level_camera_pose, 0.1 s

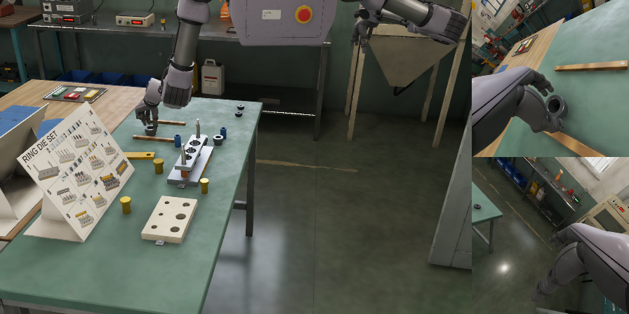R 506 493 1837, 0 100 0, -10 0 100, 96, tips 15 -12 123, 26 105 124, 5 106 125, -16 106 122, -40 102 103. L -347 823 1766, 0 100 0, 58 0 -81, 60, tips 15 -10 124, 24 -85 125, 5 -85 125, -11 -40 66, -27 -37 60. Base. Camera 869, 1 48 88, 100 -2 0
R627623709500600500490500600096t500500500i500500500m500500500r500500500l500500500 L413706691500600500558500419060t500500500i500500500m500500500r500500500l500500500 B500500500

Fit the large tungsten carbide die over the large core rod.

L413709692500600500558500419052t500496500i500505500m500505500r500500501l500500499
